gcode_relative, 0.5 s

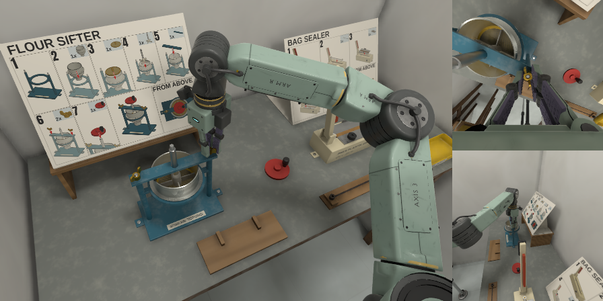R 732 18 214, 0 0 -100, 25 -97 0, 14. Base. Camera 343 288 756, 50 -42 -76, -60 -80 4

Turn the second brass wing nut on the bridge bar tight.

G91 G1 X1.0 Y1.5 Z-0.3 A-0.4 B0.0 C-59.2 S0.3
